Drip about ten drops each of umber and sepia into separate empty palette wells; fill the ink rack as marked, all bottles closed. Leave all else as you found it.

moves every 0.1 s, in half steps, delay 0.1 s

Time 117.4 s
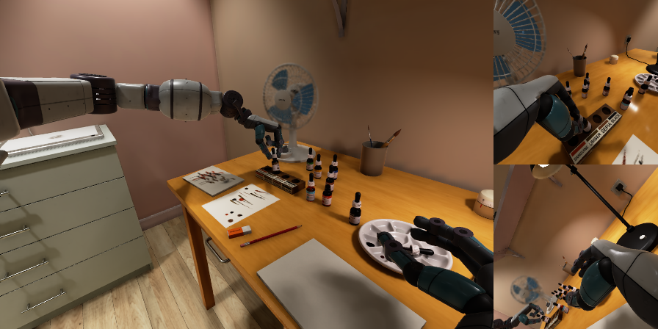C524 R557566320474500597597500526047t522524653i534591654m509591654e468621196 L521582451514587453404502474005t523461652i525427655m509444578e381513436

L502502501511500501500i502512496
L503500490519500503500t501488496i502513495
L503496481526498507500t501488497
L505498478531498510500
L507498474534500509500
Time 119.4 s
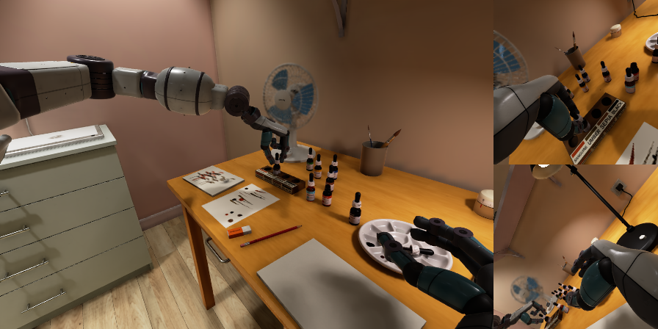C524 R557566320474500597597500526047t522524653i534591654m509591654e468621196 L523583444504600497403503474005t522462653i524427655m509444578e384501436

hold
hold
L499508502500496500500t501491498i501509497
L497512501500492500500t500497499i500503499
L498512499t500501500i500499500
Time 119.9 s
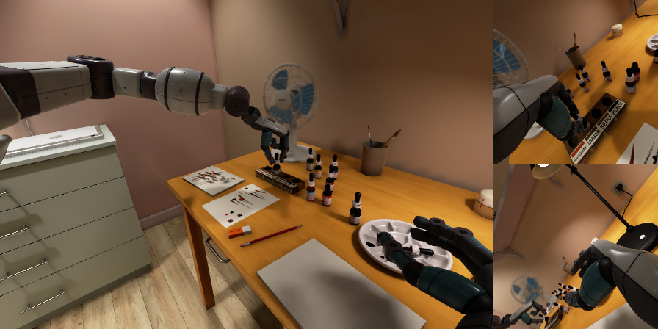C524 R557566320474500597597500526047t522524653i534591654m509591654e468621196 L523583444504600497404503472006t522462653i524427655m509444578e384502436

hold
L499510502t501501500i500499500
L499504502i500499500
L500496500t500503500i499497500
L500486500t500507500i499491500m500501503
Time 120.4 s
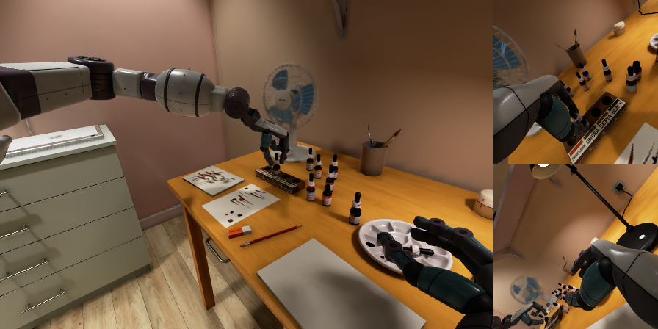C524 R557566320474500597597500526047t522524653i534591654m509591654e468621196 L523584444504600497404503471009t522464653i524425655m509444578e384502436

L500474500t500507500i499490499m500501505
L500462500t500504500i499493500m500501510
L500446500t500500501m500501509e494480499
L503436499497500501500t500498500m500500503e496474498
L515438494494498499500t500497500m500500503
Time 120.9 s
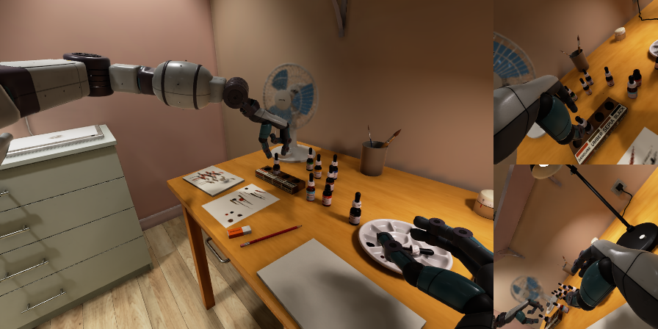C524 R557566321474500597597500526047t522524653i534591654m509591654e468621196 L523574444504600497404503471019t522471653i523415655m509446588e382499436

L528450490486496497500t500499500i500499500m500500503
L551476485474494493500
L572498480465494490500m500500503
L587518474459492487500m500499502e565530501
L592528472457490483500e571540500
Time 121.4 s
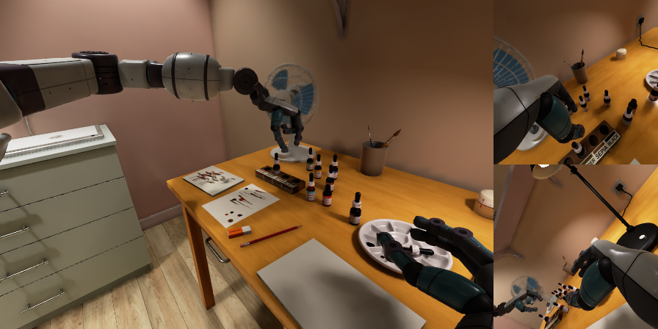C524 R557566320474500597597500526047t522524653i534591654m509591654e468620196 L536566439510596475406501466018t522469653i523414655m509446592e390499436

L582530474460490485500e563546498
L569526478466490486500i500501500e552548496
L550520484476492489500e534538496
R500500500 L533514490484496491500e522526496
L515506494e510514499
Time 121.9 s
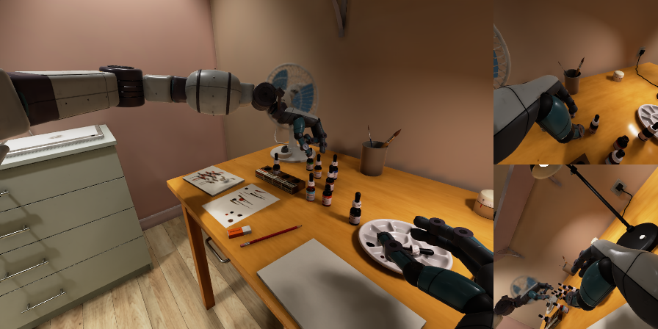C524 R558566321474500597597500526047t522524653i534591654m509591654e468621196 L555572432522583449409499459019t522469653i523415655m509446593e405509435

L503502499
L499500502500498500500
hold
hold
L505508491
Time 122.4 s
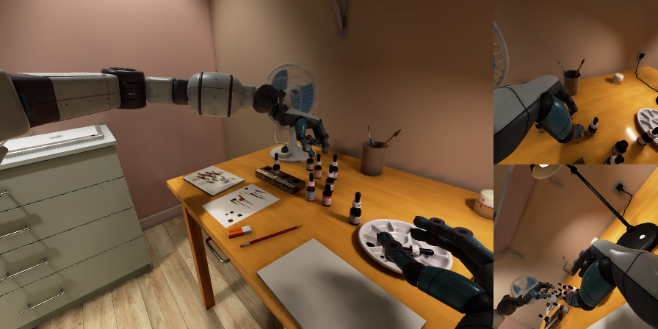C524 R558566321474500597597500526047t522524653i534591654m509591654e468621196 L556573431524582448409500458019t522469653i523415655m509446593e406511435

L508516481
L515528467
L520536459
L521540457
L518538462e521504495
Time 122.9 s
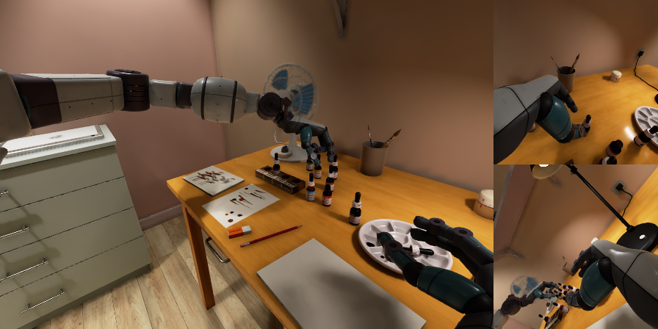C524 R558566321474500597597500526047t522524653i534591654m509591654e468621196 L560579424524582448409500458019t522469653i523415655m509446593e409513435

L513532471e518502496
L509526480t500498500i500503500
L505520487t500494500i501506500
L504510493i501506500
L502504496t500495500i501506500
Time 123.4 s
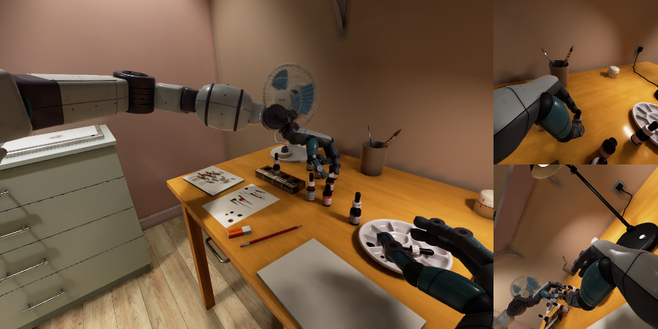C524 R558566321474500597597500526047t522524653i534591654m509591654e468620196 L563586418524582448409500458013t522466653i523419655m509446593e414514434

Lt499495500i500506500
Lt499495500i500506500
Lt500495500i501506500
Lt501498499i501504499
Lt501493497i501508497m500500498
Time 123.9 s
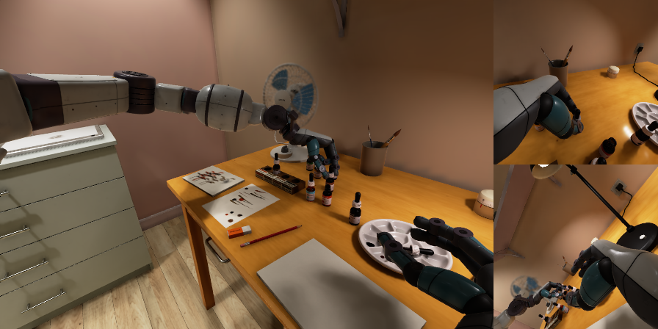C524 R558566321474500597597500526047t522524653i534591654m509591654e468620196 L563587418524582448409500458006t521461654i524425656m509446593e414514434

Lt501489497i502512496m500501496
Lt501487496
L500498500t501487496i502512496m500500496
L500492500t502486496i502513496m500500496
L500482500i502514495m500500496
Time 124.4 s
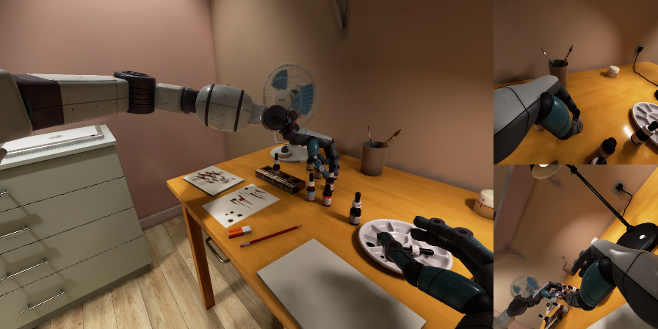C524 R558566321474500597597500526047t522524653i534591654m509591654e468620196 L563586418524582448409500458004t521460653i524426655m509446588e414514434

L500462500m500500496
L498444499e494472503
L498434492500502500500m500500496e492466502
L498432478500504500500e495468502
L500440459500510500500m500500497e500472500
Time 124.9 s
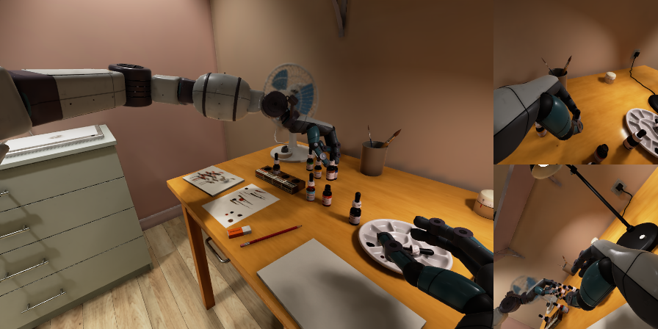C524 R558566321474500597597500526047t522524653i534591654m509591654e468621196 L563574416524582447409500459004t521460653i524426655m509446582e412509434

L497456439500514500500i502513496m500499498
L496466411500518500500
L494476390500524500500m500498498e515490497
L494480381500526500500e521490495
L493484383499524502500e523494494
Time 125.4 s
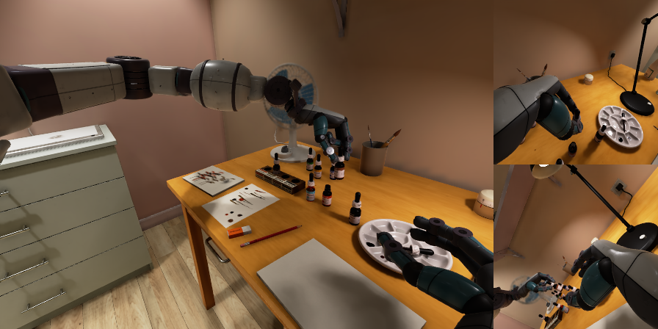C524 R557566321474500597597500526047t522524653i534591654m509591654e468621196 L561564394515582445403501474005t521460653i525426655m509444579e413504434

L491484382497524501500e526498494
L491486377498526499500e534496491
L492486380500526500500
L493486383499526502500
L494484385499524502500e546500486
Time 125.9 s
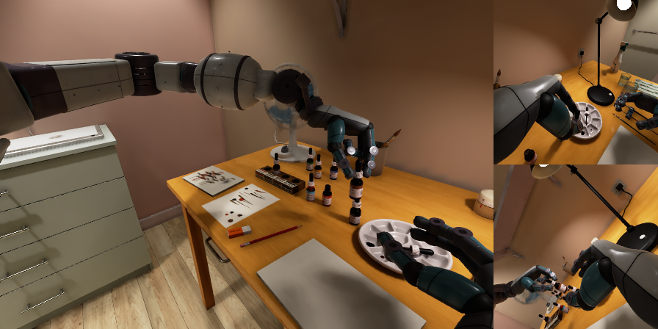C524 R558566321474500597597500526047t522524653i534591654m509591654e468620196 L558560362502582443400500496005t521460653i525426655m509444578e422501432

L494484390498524499500e547494484
L494486401498522499500
L495488416500518500500
L497492439500512500500t503486497
L498494465498508499500
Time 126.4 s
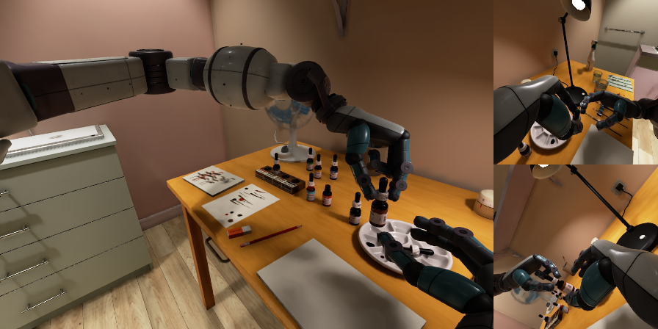C524 R558566321474500597597500526047t522524653i534591654m509591654e468621196 L556556336491582444401500516005t521460653i525426655m509444578e434501428

L499498486
hold
hold
hold
R498500508
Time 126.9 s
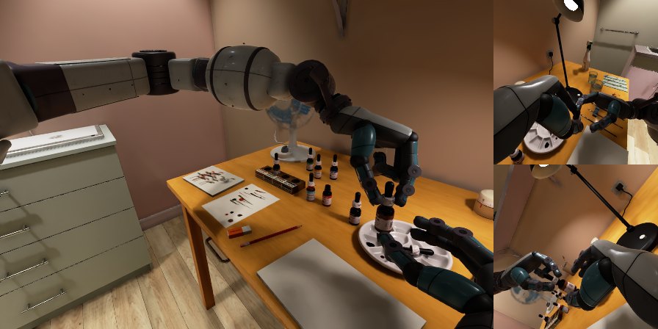C524 R558566321474500597597500526047t522524653i534591654m509591654e468621196 L556556332490582443402501518005t522460653i525426655m509444578e436501427

R496498516
R493498530
R491498538t500502500i500499500m500499500
R491500534t500506500i500496500m500495500
R494500524
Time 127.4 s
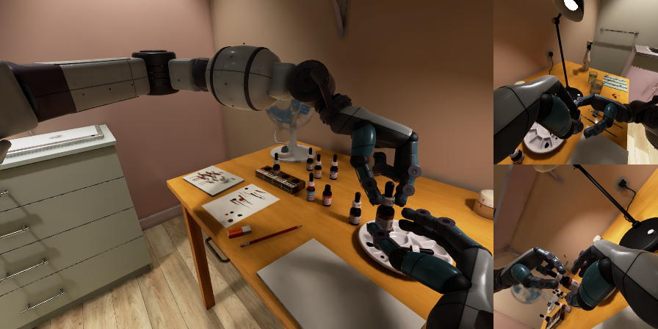C524 R556566327474500597597500526045t522525653i534590654m509591654e469622202 L556556333490582443402501518005t522460653i525426655m509444578e436501427

R495500513i500496500m500495500
Rt500504500i500496500m500495500
Ri500496500m500495500
Rt500503500i500496500m500495500
Rt500504500i500496500m500495500
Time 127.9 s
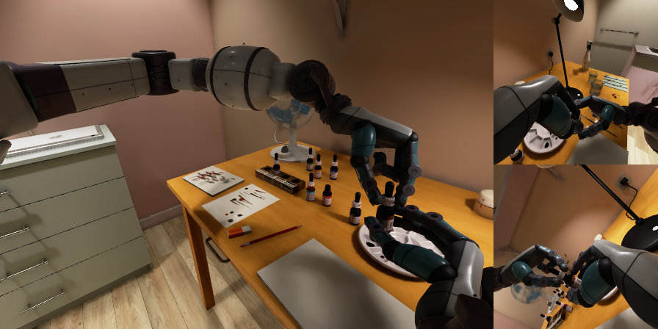C524 R555566330474500597597500526031t522532653i534584654m509583654e468623205 L556556332490582443402501518005t522460653i525426655m509444578e436501427

Ri500496500m500495500 Lt503486496
Rt500504500i500496500m500495500
Rt499499500i500496500m500495500
Ri500496500m500501500
Ri500496501
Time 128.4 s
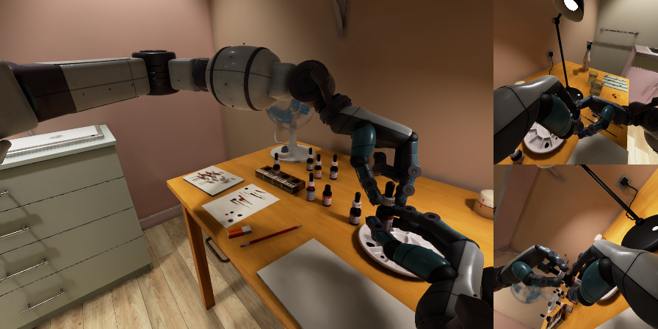C524 R555566329474500597597500526024t522534653i534578654m509577655e468623205 L556556333490582443402501518005t523460653i525426655m509444578e436501427

Rt500502499i500501500m500499499
Rt501514497i499495498m500492498
R500500500t502526493i498490496m499486495
Rt503533488i497485494m499484493
Rt503531489
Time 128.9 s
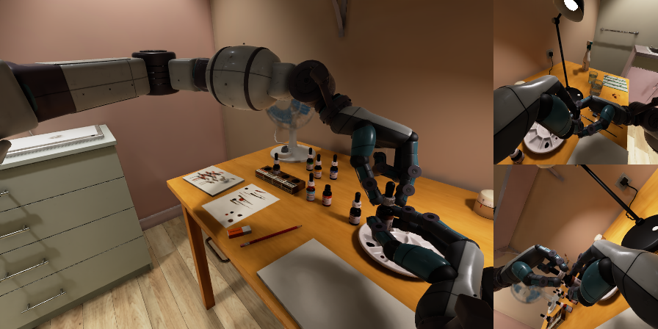C524 R555566330474500597597500526020t522536653i534576654m509576654e468623205 L556556333490582443402501518005t523460653i524426655m509444578e436501427

Rt504531489i498485495m499484493
hold
Rt503525492i499488496m499487495
Rt501510497i499496498m500495498
Rt499500500i499500500m500501500
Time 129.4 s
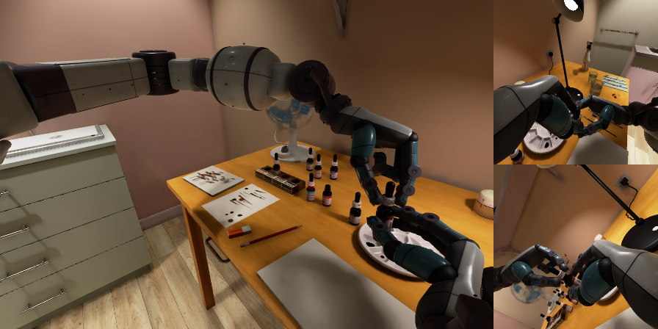C524 R555566329474500597597500526019t522536653i534576654m509576654e468623205 L556556332490582443402501518005t523460653i525426655m509444578e436501427

Rt500499500i499501500
Ri500501500m500501500
Rt500500499i500501500m500501500
Rt500498500i500503500m500502500
Rt500497500i500504500m500504500
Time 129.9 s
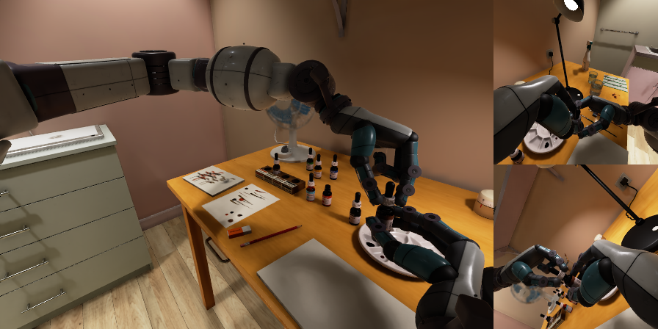C524 R555566329474500597597500526024t521534653i533578654m509578655e468623205 L556556333490582443402501518005t523460653i525426655m509444578e436501427

Rt500497500i500503500
Rt500499500m500504500
Ri500501500
Rt500501500i501502500
R501500498
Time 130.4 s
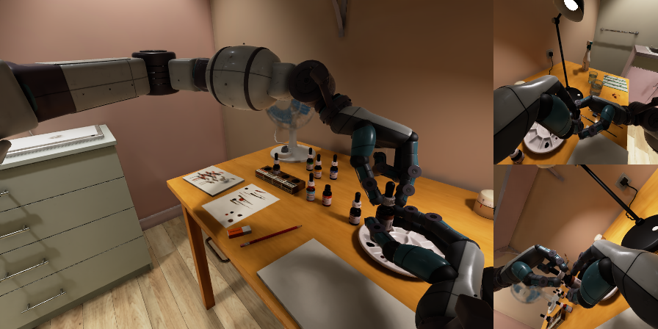C524 R555566329474500597597500526031t521531653i533582654m509583655e468623205 L556556333490582443402501518005t523460653i525426655m509444578e436501427

R499500497
R500500496
R499500497
hold
Rt500501500m500498500
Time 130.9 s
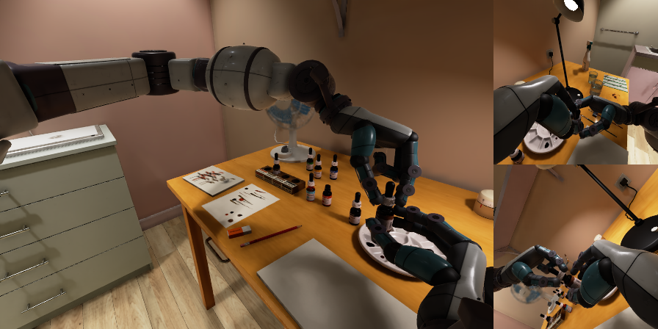C524 R555566329474500597597500526031t521532653i534584654m509583655e468623204 L556556332490582443402501518005t523460653i525426655m509444578e436501427

Rt500504500i500496500m500495500
Rm500495500
Rt500504500m500495500
Rt500503500i500496500m500495500
Rt500499500i500496500m500499499
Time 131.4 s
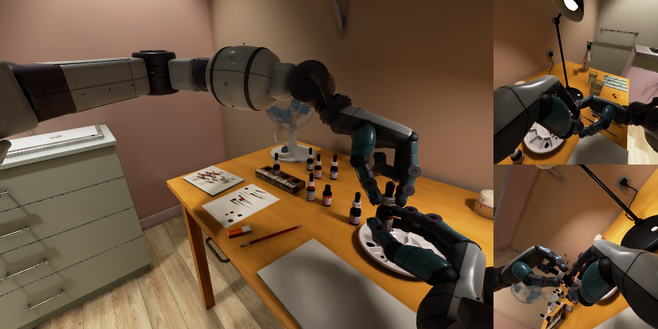C524 R555566329474500597597500526024t521535653i534580654m509579655e468623204 L556556333490582443402501518005t523460653i524426655m509444578e436501427

Ri500496500m500500499
Rt500506499i499499500m500496499
Rt502519495i499494498m499490497
Rt503530490i498489496m499485494
Rt503533488i498486495m499484493
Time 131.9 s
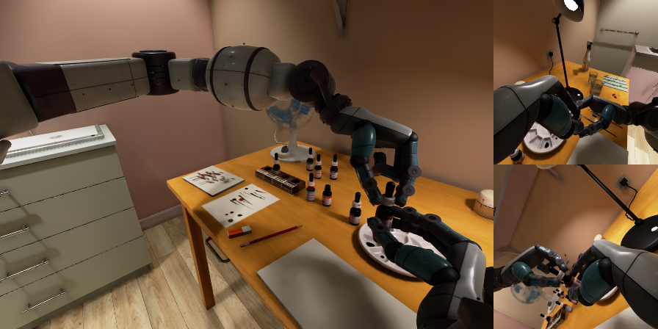C524 R555566329474500597597500526021t522536653i534577654m509577655e468623204 L556556333490582443402501518005t523460653i524426655m509444578e436501427

Ri498486495m499483493
hold
hold
hold
hold
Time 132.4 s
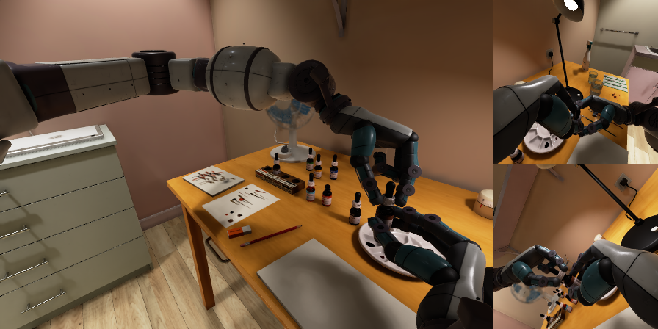C524 R555566329474500597597500526019t522537653i534577654m510576655e468623204 L556556332490582443402501518005t523460653i525426655m509444578e436501427

hold
hold
L500498500500504500500t501493498i501508498
L500498500500508500500t500499500i500501500
Lt500501500i500499500
